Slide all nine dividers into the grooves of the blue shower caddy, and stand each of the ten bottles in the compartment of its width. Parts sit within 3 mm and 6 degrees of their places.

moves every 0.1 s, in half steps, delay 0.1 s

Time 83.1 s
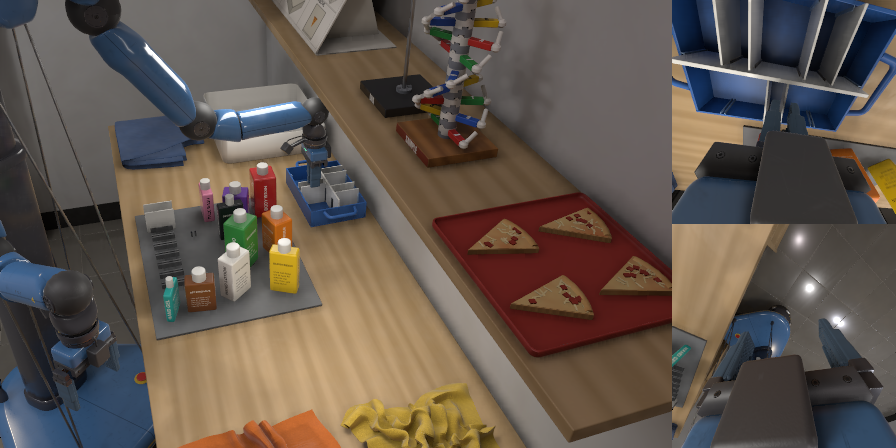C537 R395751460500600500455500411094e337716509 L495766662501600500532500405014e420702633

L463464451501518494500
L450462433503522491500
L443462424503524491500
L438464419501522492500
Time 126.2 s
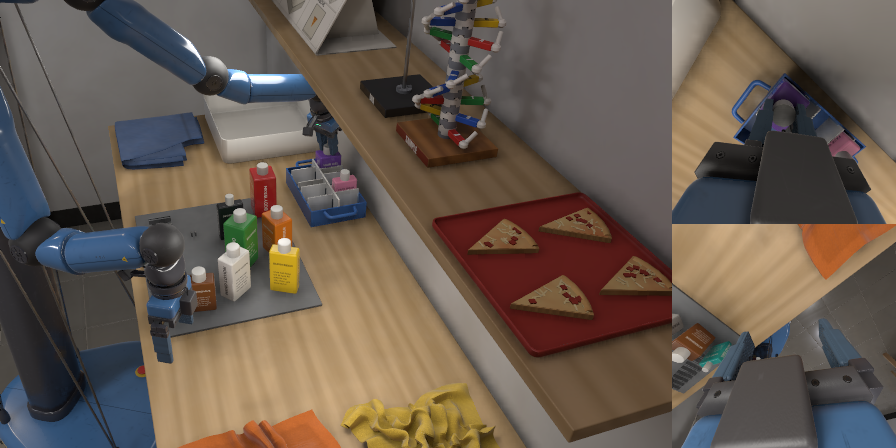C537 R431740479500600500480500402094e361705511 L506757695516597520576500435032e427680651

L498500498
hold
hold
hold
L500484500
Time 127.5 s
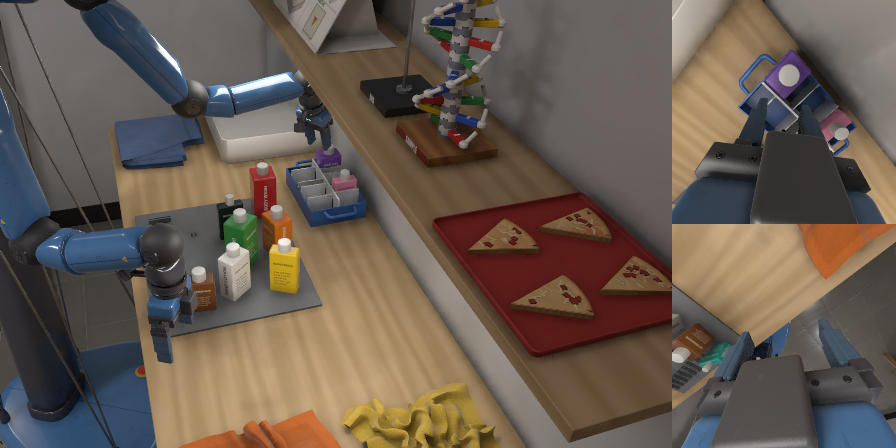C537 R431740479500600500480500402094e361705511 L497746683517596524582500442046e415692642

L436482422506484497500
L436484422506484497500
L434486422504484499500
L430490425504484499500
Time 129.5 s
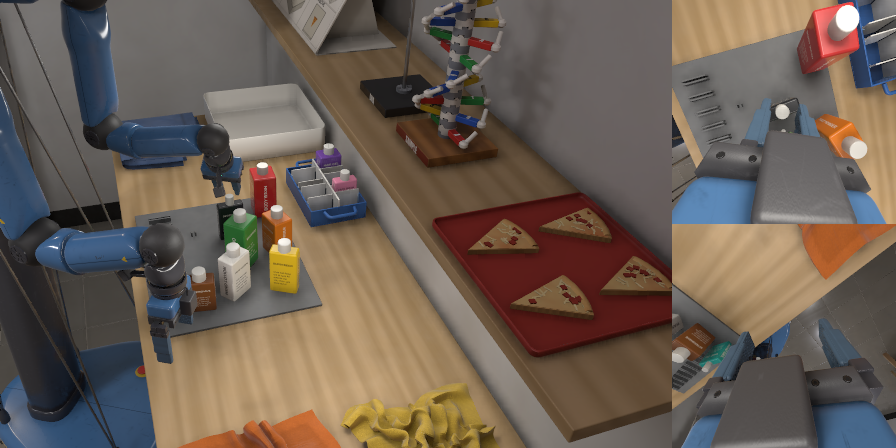C537 R430740479500600500480500402094e361705511 L439746621506589545599500487037e363707625

hold
hold
L500514500500498500500
L500526498
L500530498500498500500
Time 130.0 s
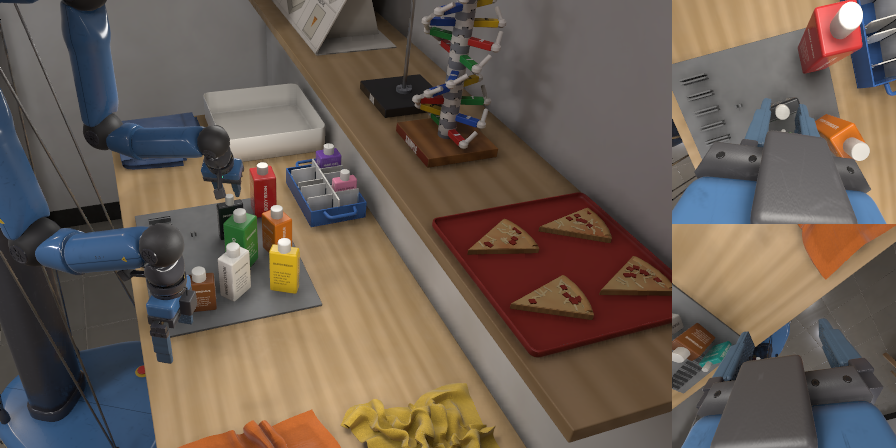C537 R430740479500600500480500402094e361705511 L439749621505589545599500487037e363707625

L500530500500498500463
L500518500
L498506500
hold
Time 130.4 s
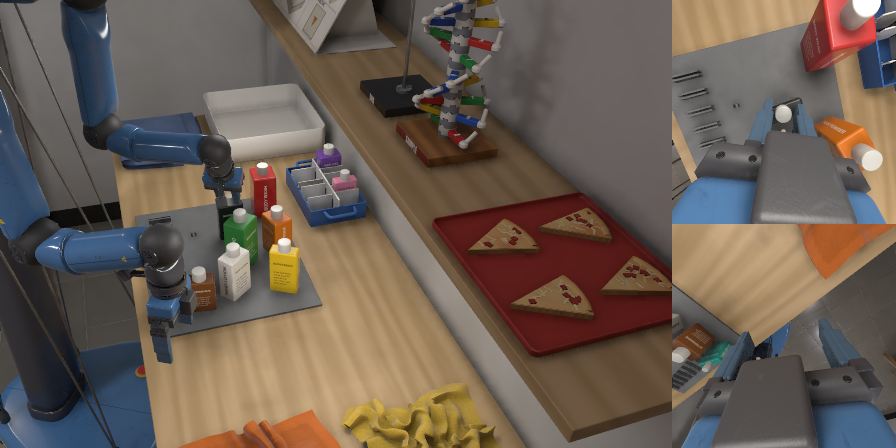C537 R430740479500600500480500402094e361705511 L439754621505589545599500488024e363707625

hold
hold
L502492502
L509482503
L531470513
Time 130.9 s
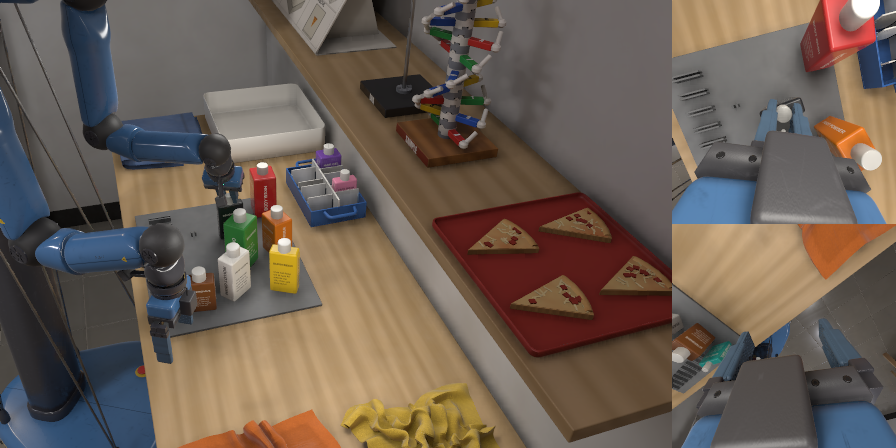C537 R430740479500600500480500402094e361705511 L440753621505589545599500488022e363707625

L553462526500502500500
L573456536
L586456542500502500500
L591456547
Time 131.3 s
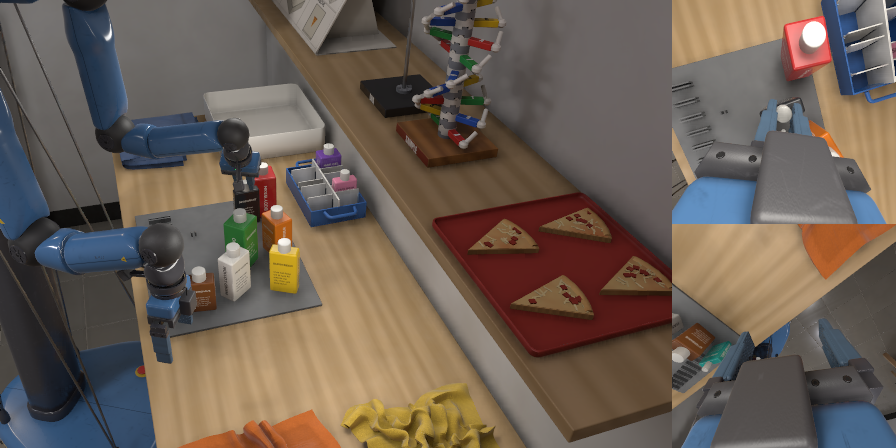C537 R430740479500600500480500402094e361705511 L453744627505589545599501487022e371707622

L592458549502502500500
L588462554502504498500
L587468558
L582476567
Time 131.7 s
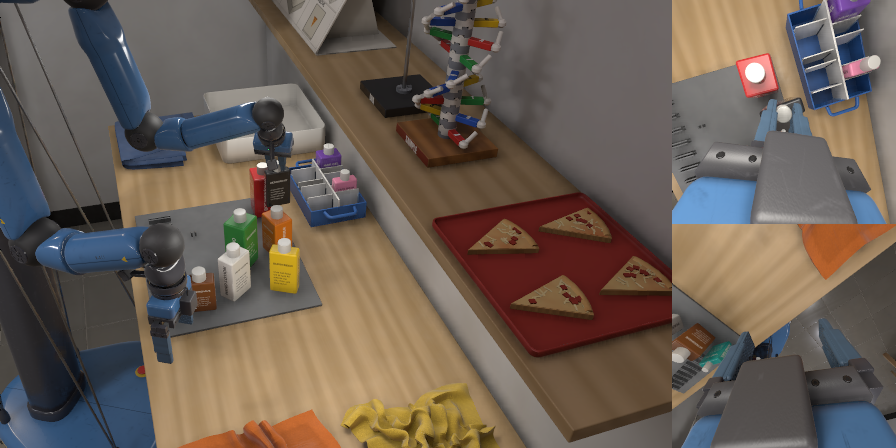C537 R431740479500600500480500402094e361705511 L473736639506589545599501486022e390704620

L578484576500502500500
L571492583
L566496588500504498500
L564496589
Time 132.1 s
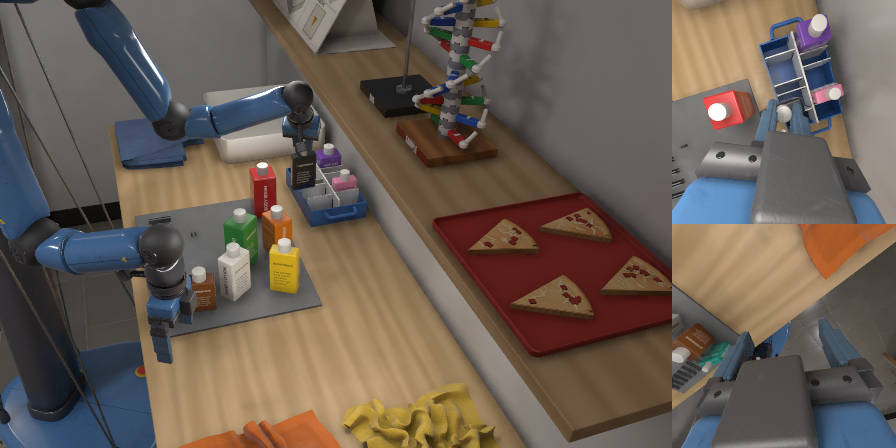C537 R431740479500600500480500402094e361705511 L490733657506589545599501484022e406698625

L564494589
L563492583502502500500
L557494574
L546496559500502498500
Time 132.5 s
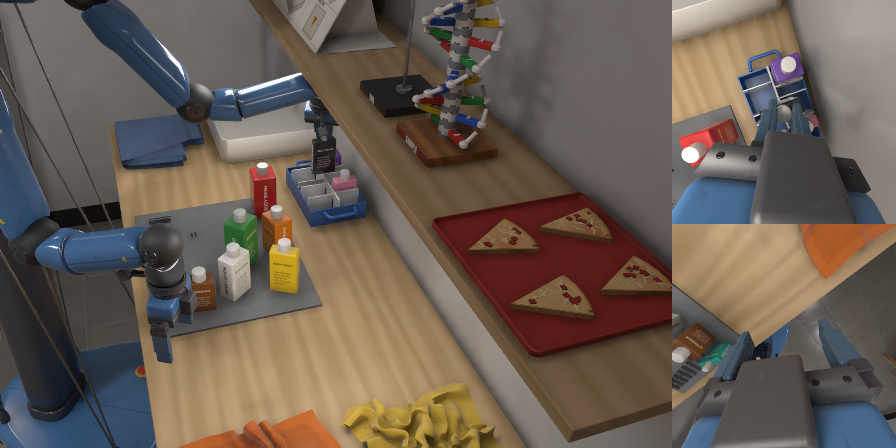C537 R430740479500600500480500402094e361705511 L503732676507589545599501483022e420690633

L536500545500502498500
L520504523
L507508507
hold
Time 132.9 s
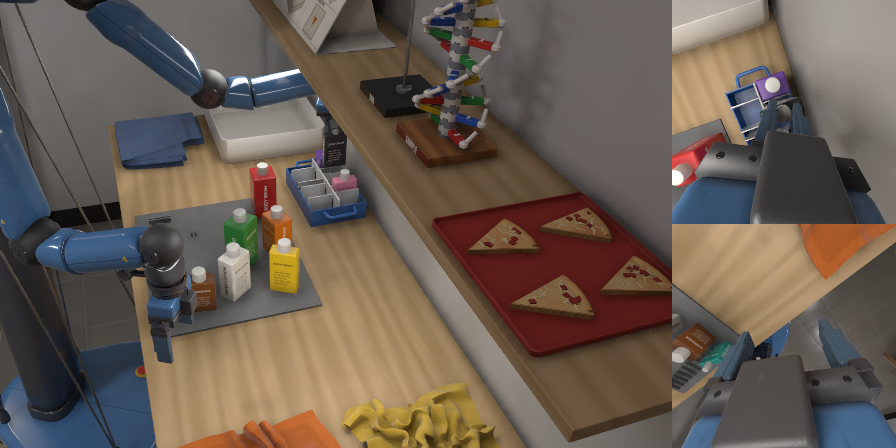C537 R431740479500600500480500402094e361705511 L510733684508589545598500482022e428683638

hold
hold
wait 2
L496506503
L495514507
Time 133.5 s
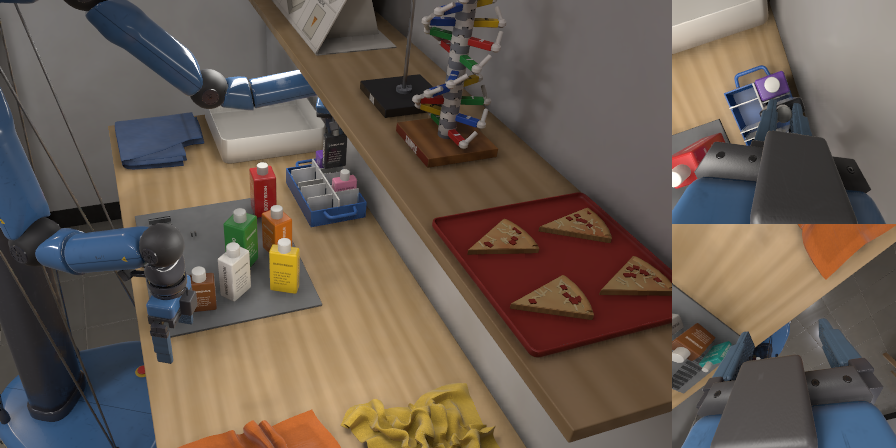C537 R430740479500600500480500402094e361705511 L510734684508589545598500482022e428683638

L495522507
L496528503
L498532500
L500532500
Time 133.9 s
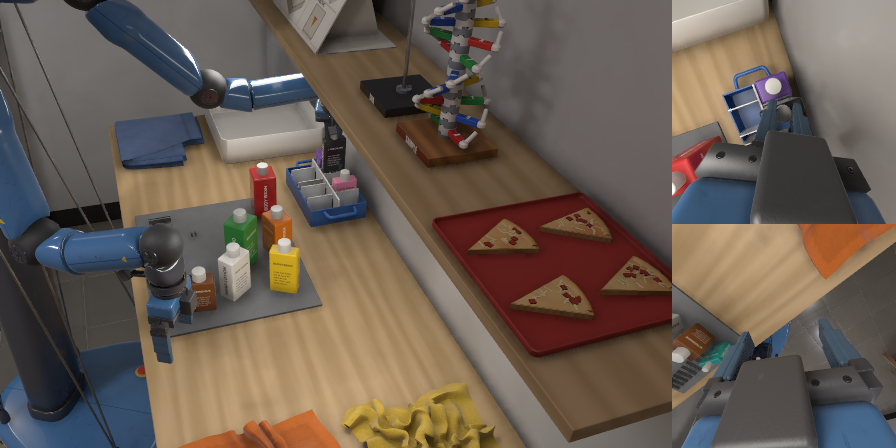C537 R430740479500600500480500402094e361705511 L509739685508589545598500482022e427683639

L500540498
L500546498
L500542500
L500534500
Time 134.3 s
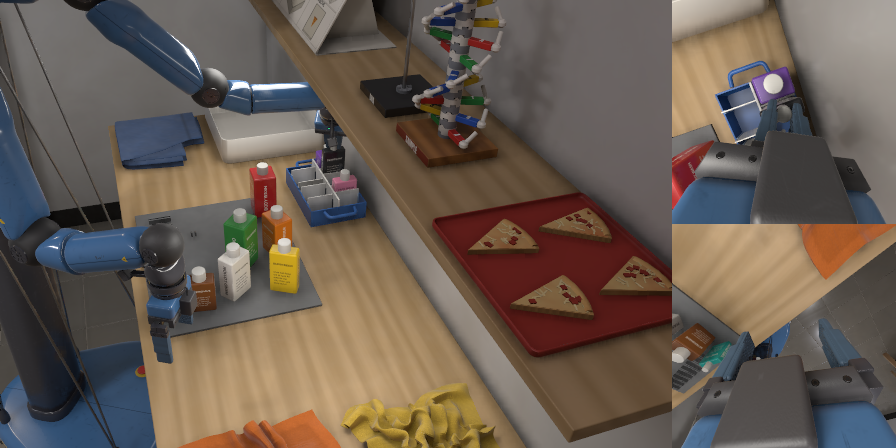C537 R430740479500600500480500402094e361705511 L509748685508589545598500482022e428682639

L498524500
L498514500500500500515
hold
L500500498
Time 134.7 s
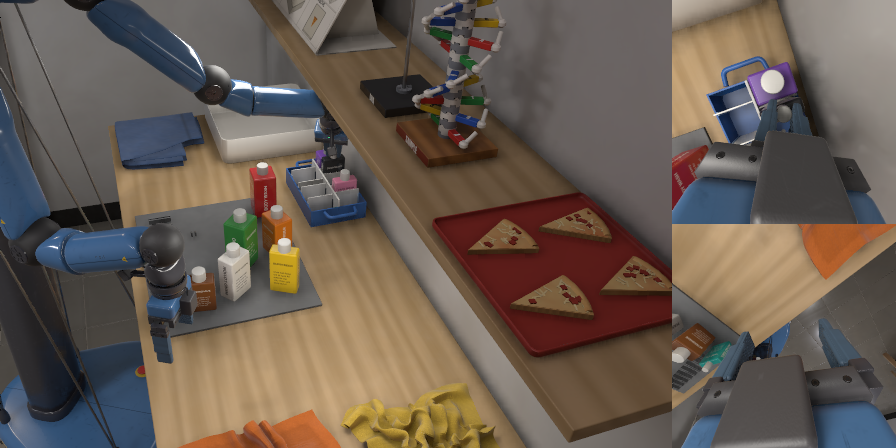C537 R431740479500600500480500402094e361705511 L509754685508589545598500482022e430680639

hold
hold
hold
L498484500
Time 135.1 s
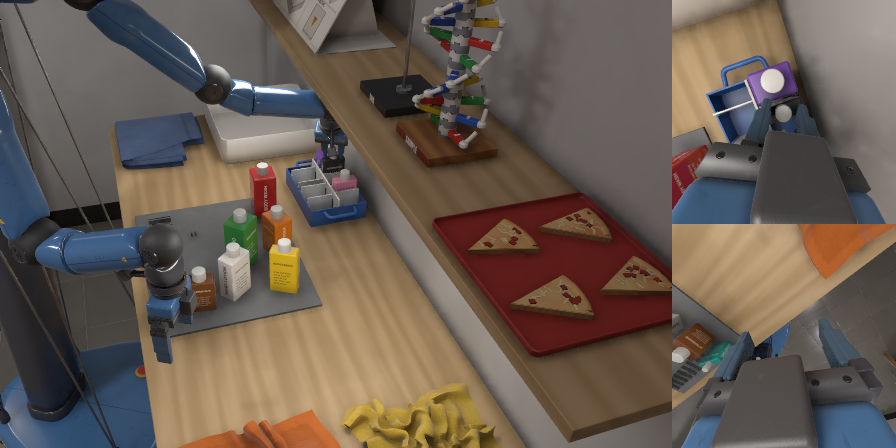C537 R430740479500600500480500402094e361705511 L509754685508589545598500482037e430680639

L498468500
L497466494500504500500
L493470485500506500500
L485474458500512500500
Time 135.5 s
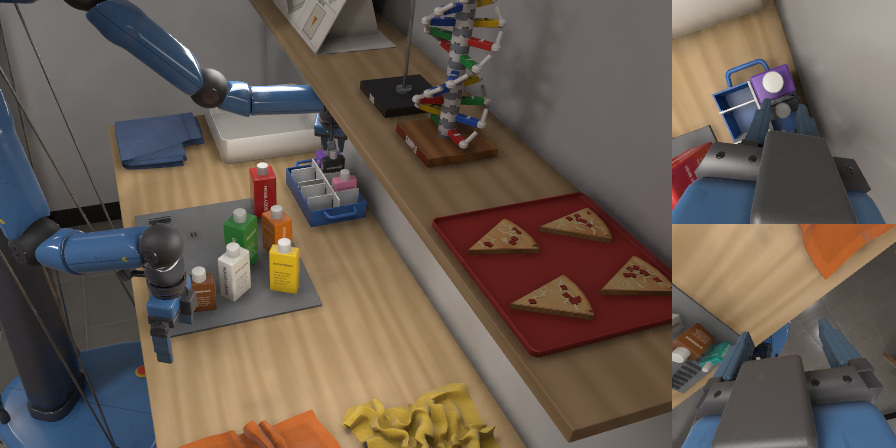C537 R430740479500600500480500402094e361705511 L509748684509589545598500480037e428683639

L474476431500518500500
L465480413500520500500
L459482403500522500509
L453484400500522502500
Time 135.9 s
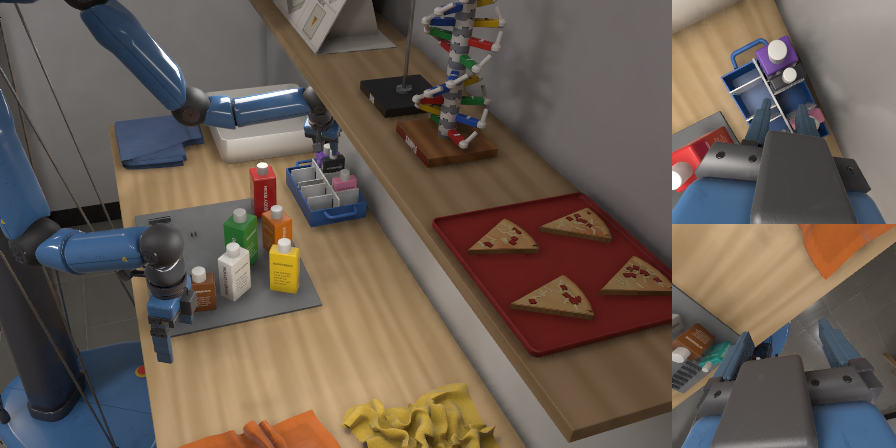C537 R430740479500600500480500402094e361705511 L503743669515589543594500467037e417692632

L449488401500522502500
L446492406500520500500
L440496409500520500500
L434498410500520502500
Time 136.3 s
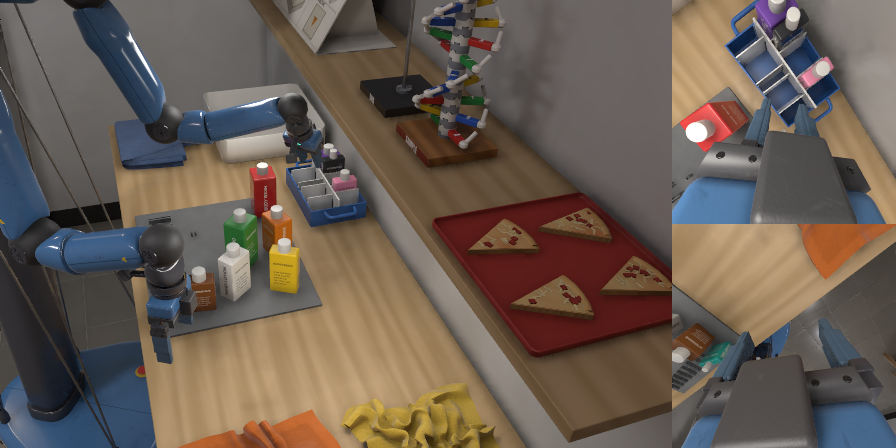C537 R430740479500600500480500402094e361705511 L492740647522589540588500452037e402700624

L430500412498520502500
L429500415498520500500
L429498415500520500500
L432496412500518500500
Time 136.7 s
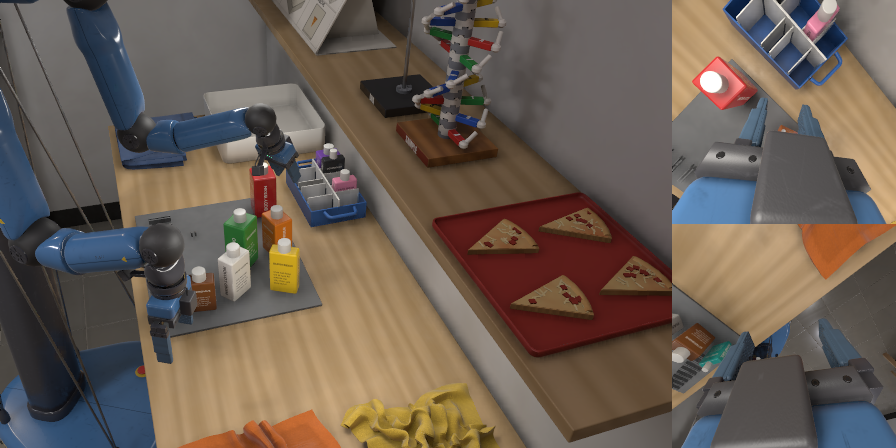C537 R430740479500600500480500402094e361705511 L476740628528589536579500439046e385705620

L432494412500518500500
L434492412500520500500
L436492411498520502500
L441492415498518502500
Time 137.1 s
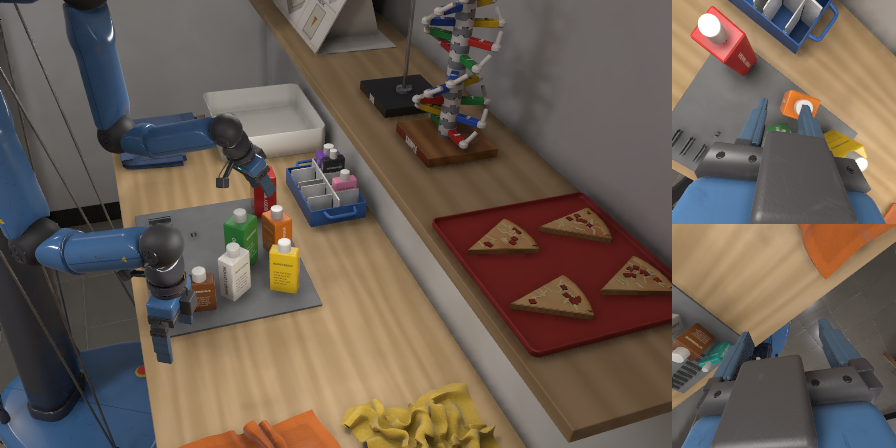C537 R430740479500600500480500402094e361705511 L462738609533589532570500428046e373707621

L449494423500518500500
L462500442500516500500
L473506458498512502500
L486510478
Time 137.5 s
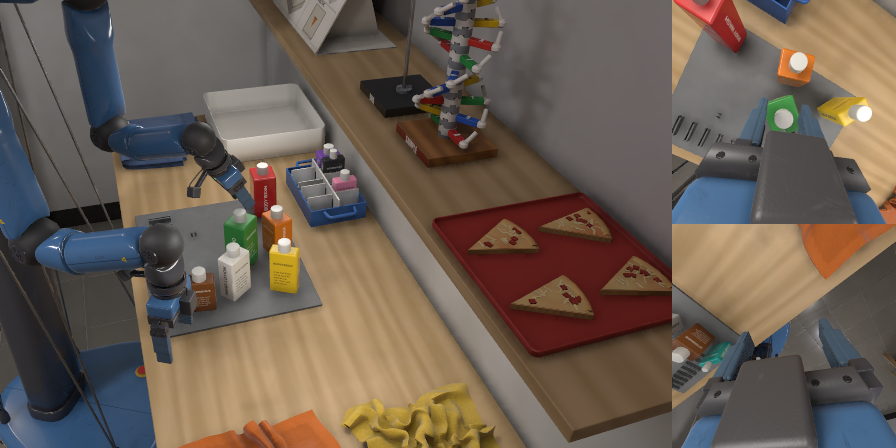C537 R430740479500600500480500402094e361705511 L451737594536589528560500420046e368707623

L497512492500502500500
hold
L500502500
hold
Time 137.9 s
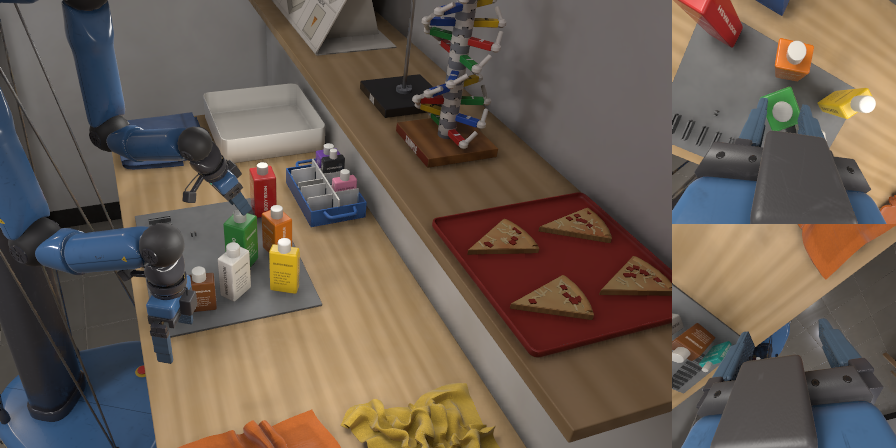C537 R430740479500600500480500402094e361705511 L450739592537589527559500419046e367707623

hold
L500500500
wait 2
L500512500
L500526500
L498532500
L498530500500500500460
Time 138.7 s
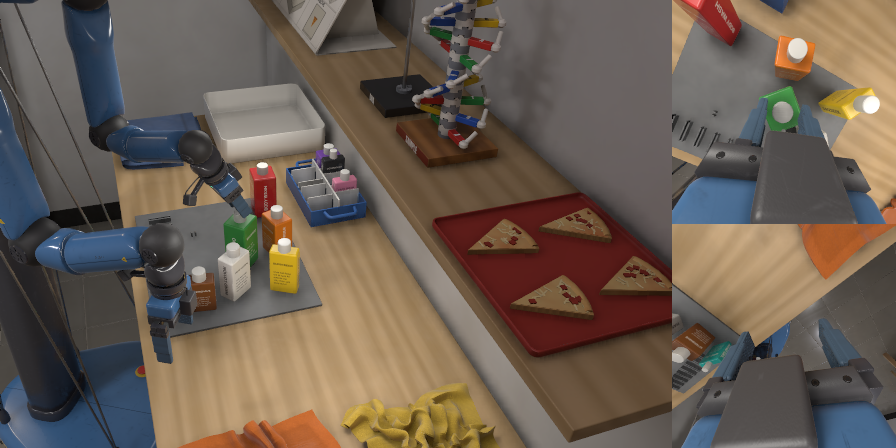C537 R430740479500600500480500402094e361705511 L451742592537589527559500419046e367707624

L500518500500500500460
L500506500500500500460
hold
hold
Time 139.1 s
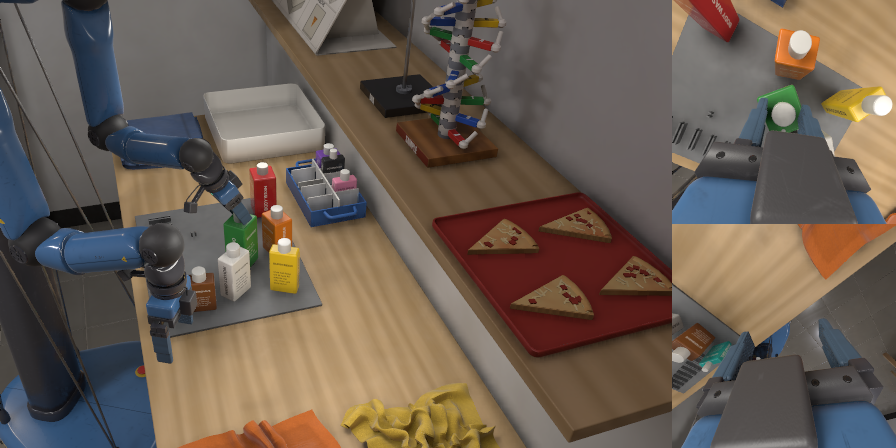C537 R430740479500600500480500402094e361705511 L450746592536589527559500419046e366707624

L500500500500500500469
hold
hold
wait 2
L500484500498502500500
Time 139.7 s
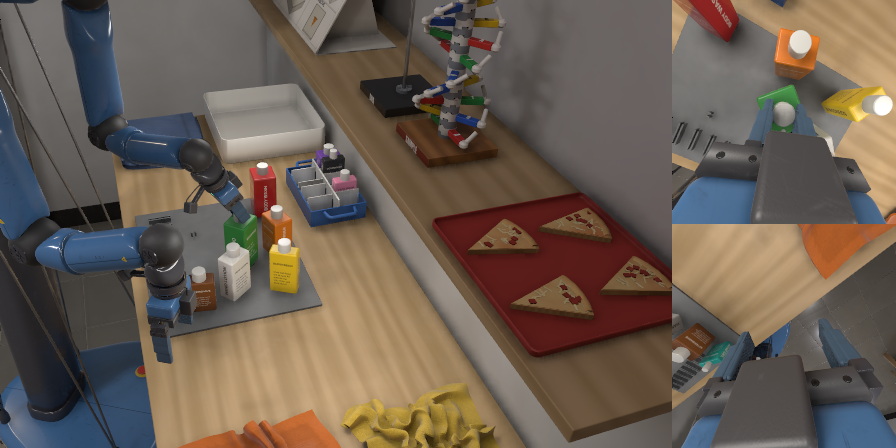C537 R430740479500600500480500402094e361705511 L450746592536589527559501419031e366707624

L500462500498504500500
L502428498500506498500
L503402495499510496500
L509388494499514496500
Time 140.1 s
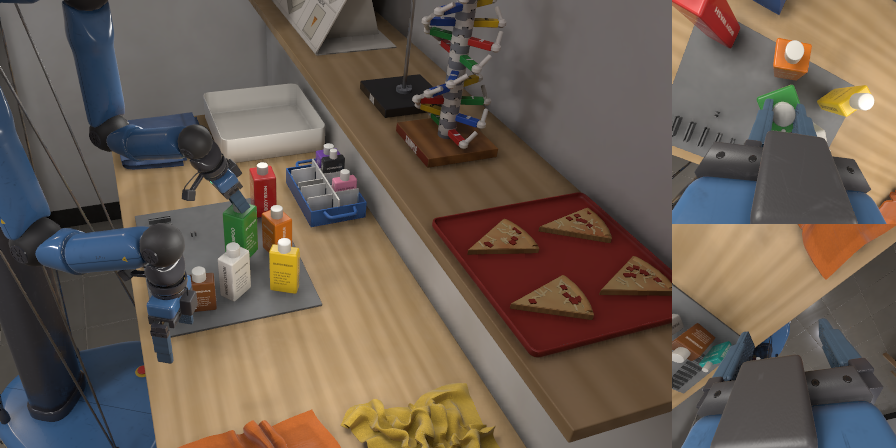C537 R431740479500600500480500402094e361706511 L451736592537589525556500417031e367707624

L515388495499514494500
L523398502498516490500
L530412511498518488500
L533436527498518486500
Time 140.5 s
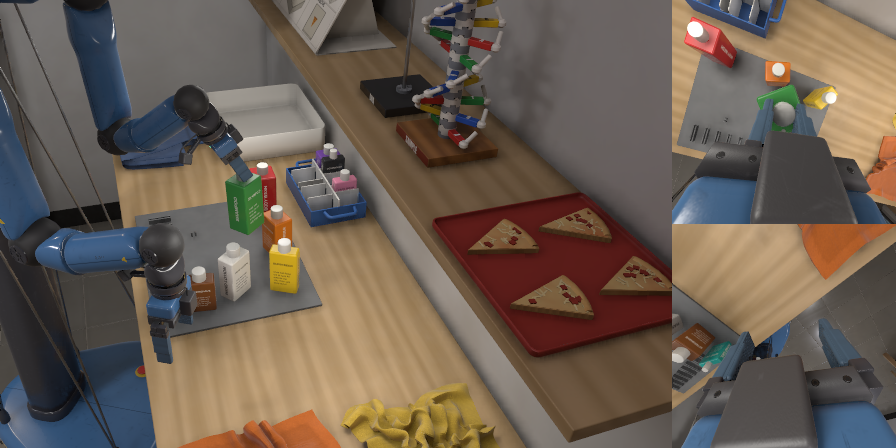C537 R430740479500600500480500402094e361705511 L455713592544588519545496411031e373707619

L534460545499518484500
L536480569502520486500
L537494589506522487500
L537506599508522487500
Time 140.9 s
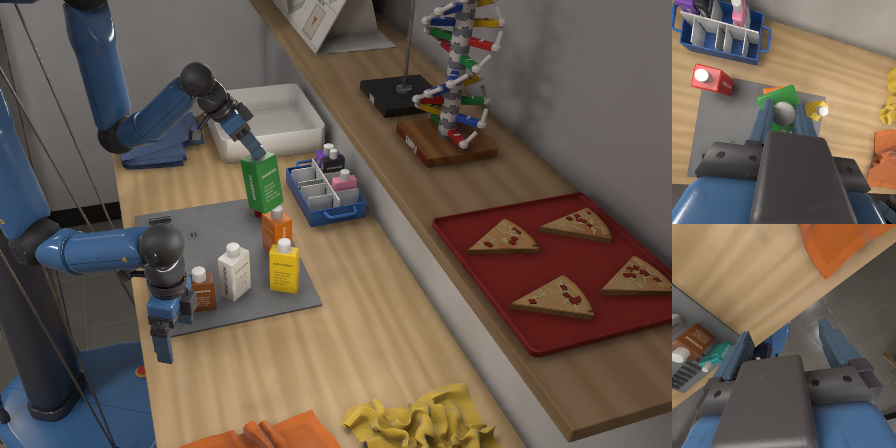C537 R430740479500600500480500402094e361705511 L463706604555583511530492405031e373707621

L535512602509520490500
L533514600511520494500
L535518600511518494500
L539520599512518496500
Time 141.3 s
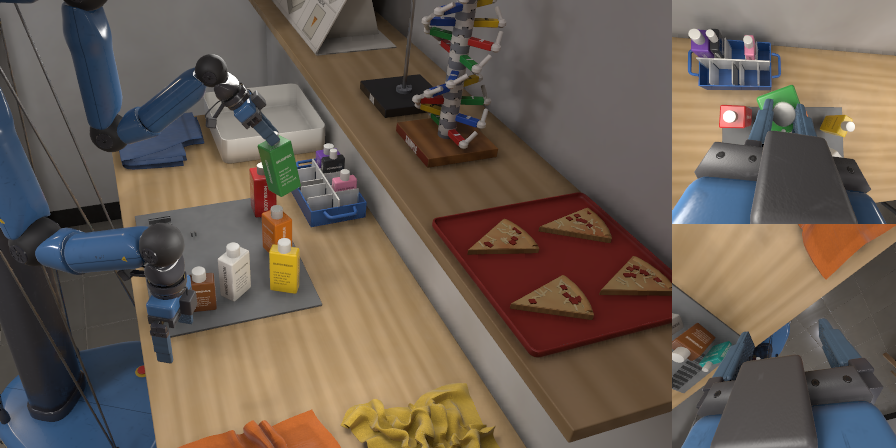C537 R430740479500600500480500402094e361705511 L471709626562578507514497401031e368707623

L543520598512518500500
L547520596509516503500
L552520593507516505500
L561520585505516507500
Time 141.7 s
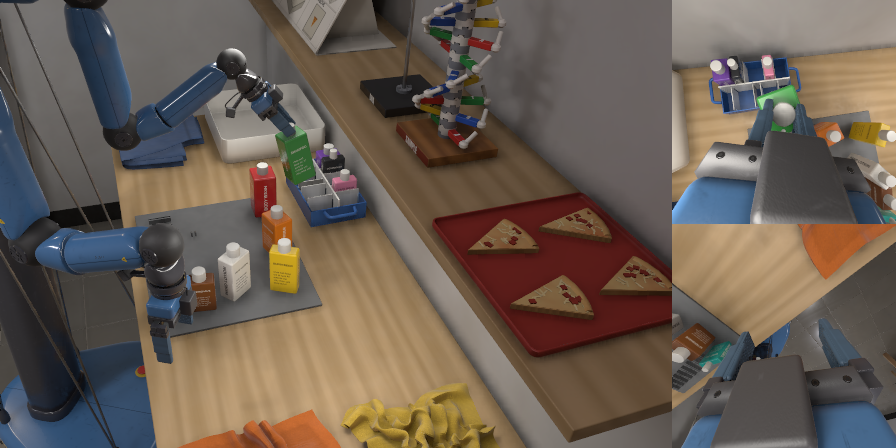C537 R430740479500600500480500402094e361705511 L481714648562578504501504400031e375707625

L570518577504514510500
L576516568502512512500
L581516561498512514500
L583516549496510515500
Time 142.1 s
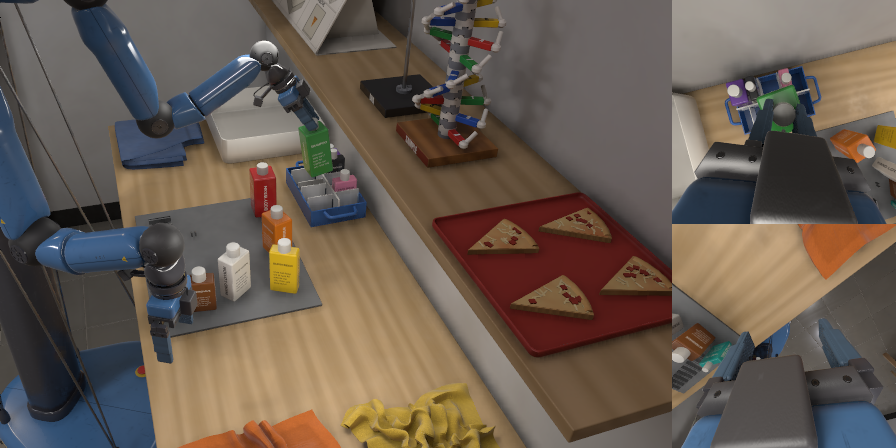C537 R431740479500600500480500402094e361705511 L497719664556583498489505401031e394702634

L577516538496508515500
L563518524496508513500
L545518515498506511500
L523516506
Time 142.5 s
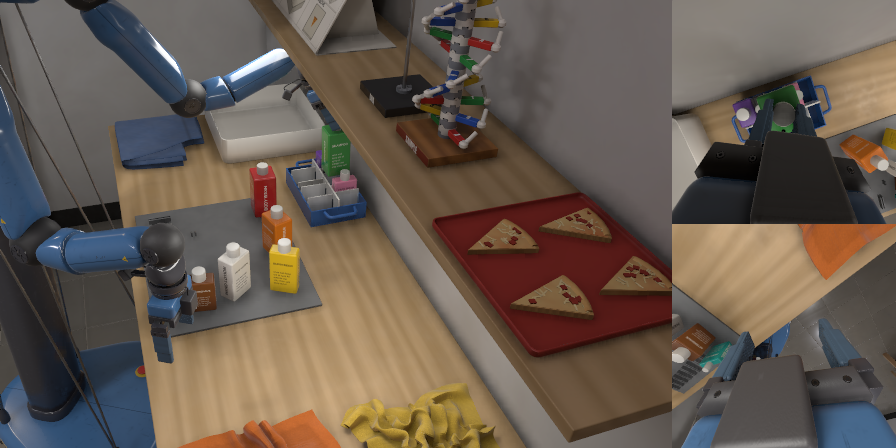C537 R431740479500600500480500402094e361705511 L512724672546588492482501402031e413692644

L508510499
L499502496498500500500
hold
hold
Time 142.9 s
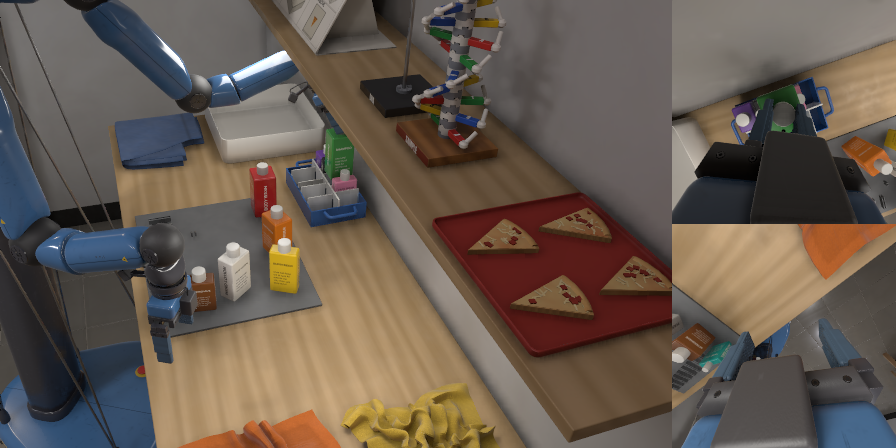C537 R430740479500600500480500402094e361705511 L514727673544589492481500402031e417689645

hold
hold
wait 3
L498496498
hold
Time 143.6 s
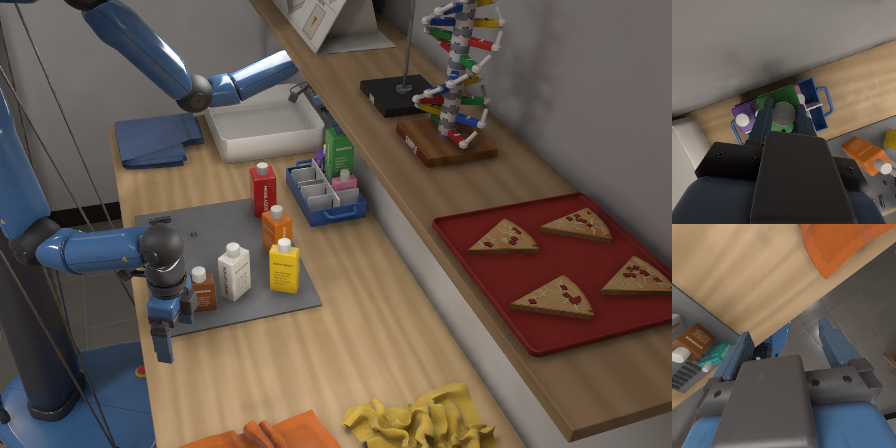C537 R431740479500600500480500402094e361705511 L514727672544589492481500402031e417689645

hold
hold
L496506501502500498500
L496518501
L496528501
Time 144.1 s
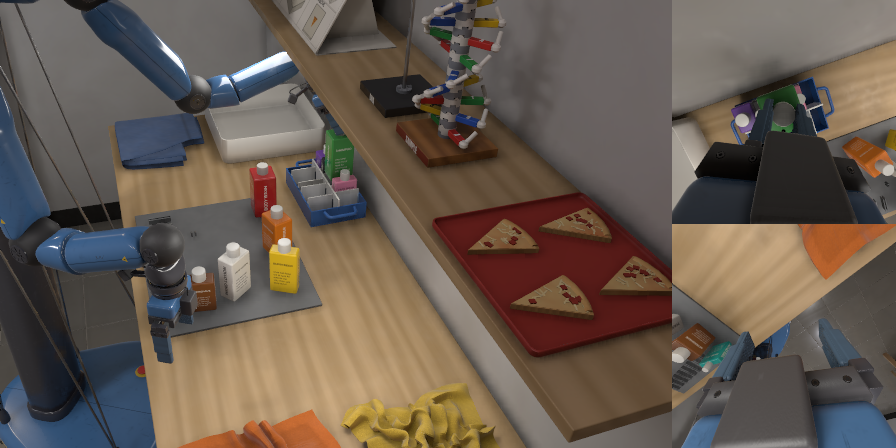C537 R431740479500600500480500402094e361705511 L514728672545589492481501402031e416690645

L498532500
L498540500
L498544498
L498546498
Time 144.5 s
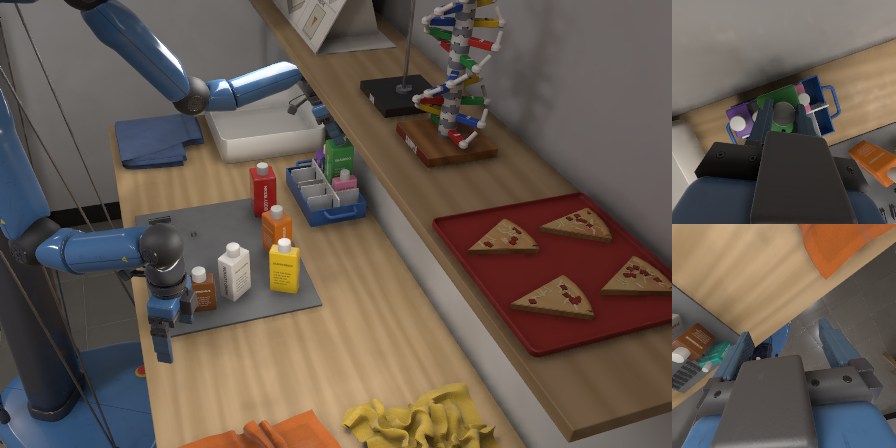C537 R431740479500600500480500402094e361705511 L514737673545589492481501402031e415691644

L498544500
L498530500
L498518500500500500515
hold
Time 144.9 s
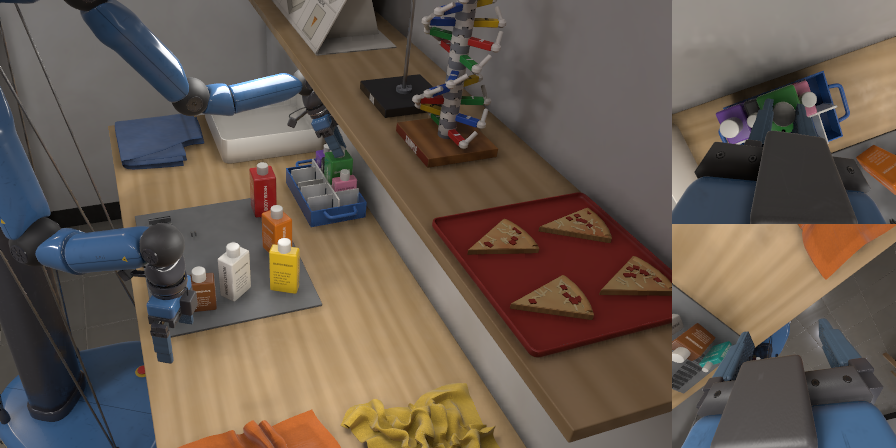C537 R431740479500600500480500402094e361705511 L514746673545589492481501402031e415691644

hold
hold
hold
L498502500500500500500
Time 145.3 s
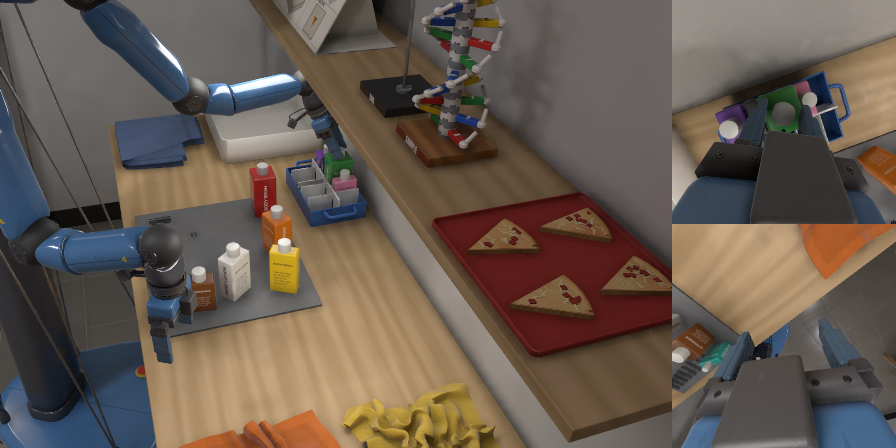C537 R430740479500600500480500402094e361705511 L514746673545589492481501402046e415691644

hold
hold
hold
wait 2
L500482498
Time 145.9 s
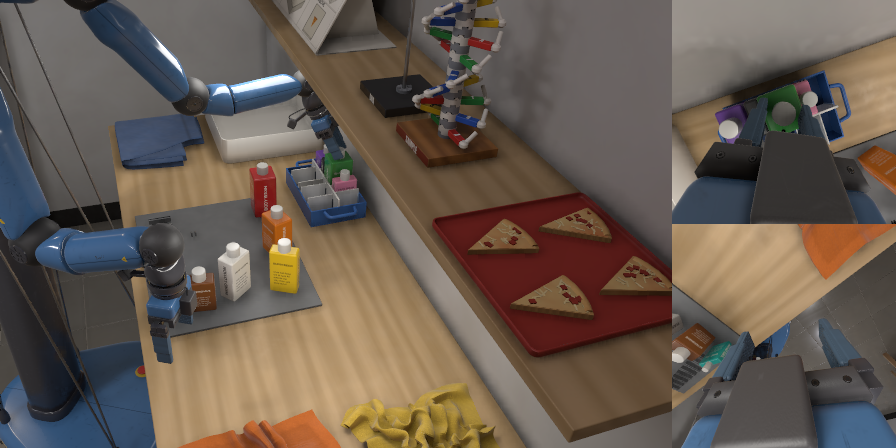C537 R430740479500600500480500402094e361705511 L514747673545589492481501402046e415691644

L500466498
L497464496
L496470487500500502500
L487482460501500506500
